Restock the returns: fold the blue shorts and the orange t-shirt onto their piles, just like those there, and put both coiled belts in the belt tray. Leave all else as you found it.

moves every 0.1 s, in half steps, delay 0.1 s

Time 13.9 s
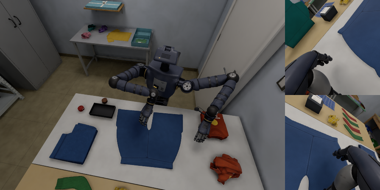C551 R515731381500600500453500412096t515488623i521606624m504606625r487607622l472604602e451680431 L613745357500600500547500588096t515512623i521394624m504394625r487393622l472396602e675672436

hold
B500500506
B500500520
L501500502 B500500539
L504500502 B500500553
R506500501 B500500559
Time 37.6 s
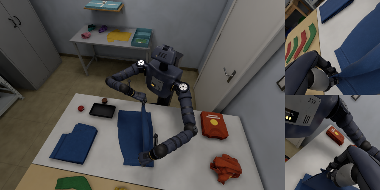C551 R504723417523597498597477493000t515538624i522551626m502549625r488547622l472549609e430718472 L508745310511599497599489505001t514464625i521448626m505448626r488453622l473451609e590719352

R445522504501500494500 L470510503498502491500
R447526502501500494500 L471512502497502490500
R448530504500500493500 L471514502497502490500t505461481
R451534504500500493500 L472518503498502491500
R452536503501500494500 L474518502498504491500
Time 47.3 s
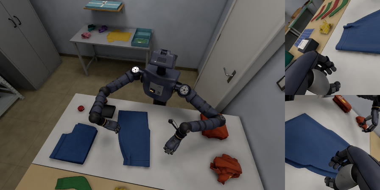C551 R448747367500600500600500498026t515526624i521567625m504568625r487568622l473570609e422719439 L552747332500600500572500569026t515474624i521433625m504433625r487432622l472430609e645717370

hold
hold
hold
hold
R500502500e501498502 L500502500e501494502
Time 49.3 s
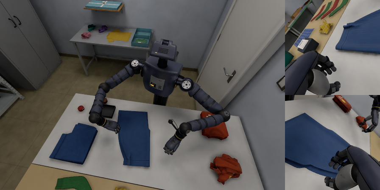C551 R448747367500600500600500498026t515526624i521567625m504568625r487568622l473570609e423708441 L552747331500600500572500569026t515474624i521433625m504433625r487432622l472430609e647702372

R506502505500476500500t500488500i500512500m500512500r500511500l500511500 L479500518500492500500t500512500i500488500m500488500l500488500
R509504506500470500500l500509500 L474504522500488500500r500491500
R509504506500466500500 L472506526500488500500
R508504507500466500500 L473506528500488500500
R509506506500466500500r500501500 L472506529500488500500
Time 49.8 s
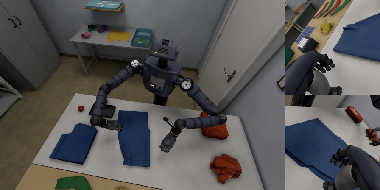C551 R450748369500600500597500524050t515514624i521579625m504580626r487579622l472581609e426708437 L545748337500600500565500576050t515485624i521421625m504421625r487420622l472418609e642706370

R509506506500466500500 L472506529500488500500
R509508506500468500500e510484480 L472508529500488500500
R508508507500468500500e506476481 L472508529500488500500
R508508507500466500500e507476482 L473508530500488500500
R508510507500466500500e508480481 L473510530500488500500
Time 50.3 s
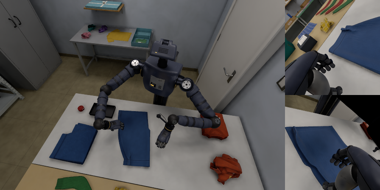C551 R452750370500600500584500553051t515514624i521579625m504580626r487580622l472581609e429705431 L538750345499600500556500583050t515486624i521421625m504420625r487420622l472418609e633714366

R506510505500468500500e508480484 L470510530500488500500
R508510507500468500500e508480481 L470510530500488500500
R508510507500466500500e510480483 L471510532499486498500
R508510507500466500500e510478483 L472512533499484498500
R508512507500468500500e510480483 L472512533500482500500
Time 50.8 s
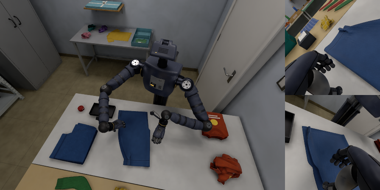C551 R455753372500600500563500578051t515514624i521579625m504580626r487580622l472581609e431699427 L530753353500600500545500589050t515486624i521421625m504420625r487420622l472418609e621722364

R506514505500468500500e511482484 L472514533500478500500
R506516505500466500500e512484483 L472516533500478500500
R506516505500466500500e512482486 L471518534502478499500
R508518507501466502500 L471518534502478499500
R508520507500468500500 L470520537500478500500e439522506
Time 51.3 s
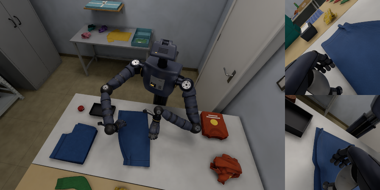C551 R456757373500600500536500593051t515514624i521579625m504580626r487580622l472581609e434694423 L522757363500600500526500597050t515486624i521421625m504420625r487420622l472418609e605732364

R508522507500468500500 L470522537500478500500e439480476
R505520506500468500500 L471520534500480500500e436432448
R504516505500474500500 L478516527500482500500e441426452
R502512503500482500500e507492492 L487512520500486500500e456448471
R504506502500490500500 L494506512e476476488
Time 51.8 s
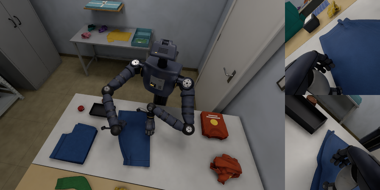C551 R458763375500600500509500600051t515514624i521579625m504580626r487580622l472581609e436695421 L515763371500600499507501600050t515486624i521421625m504420625r487420622l472418609e588724357

R503500500 Le495492496
hold
hold
R503512500 L500512500
R504524499 L502524499
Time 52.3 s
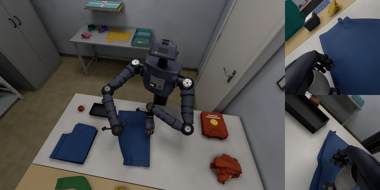C551 R458763375500600500506500600051t515514624i521579625m504580626r487580622l472581609e437694420 L515763372500600500506500600050t515486624i521421625m504420625r487420622l472418609e585721356

R504528499 L503528500
R504526499 L502528499
R503528500 L500528500
R501528502 L501526502
R500516500 L500516500
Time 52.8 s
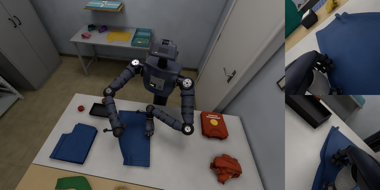C551 R459771375500600500506500600051t515514624i521579625m504580626r487580622l472581609e439698419 L515771372500600500506500600050t515486624i521421625m504420625r487420622l472418609e586724357

hold
hold
Rt500505500i500496500m499496500r500495500l500497500 Lt500495500i500504500m500504500r500505500l500504500
Ri500495500m500495500l500496500 Lt500494500i500505500l500505500
Rt500505500r500494500l500496500 Lr500506500l500505500
Rt500505500i500495500m500495500r500494500l500496500 Lt500495500i500505500m500504500r500506500l500505500
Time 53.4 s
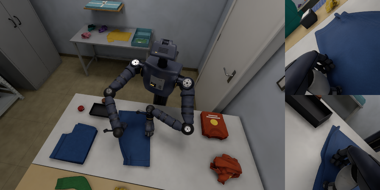C551 R459772375500600500506500600046t515516625i521577625m504578625r487576622l472579609e439699419 L515772372500600499506501600046t515484624i521423625m504422625r487424622l472421609e587725358

Rt500505500i500495500m500495500r500494500l500496500 Lt500496500i500505500m500504500r500506500l500505500
Rr500494500l500496500 Lt500496500m500504501r500506500l500505500
Rt500505500i500495500m500495500r500494500l500496500 Lt500496500i500505500m500504501r500506500l500505500
Rt500506500i500495500m500495500r500494500l500495500 Lt500495500i500505500m500504501r500506500l500505500
Ri500495500m500495500r500494500l500495500 Lt500495500i500505500m500505500r500506500l500505500
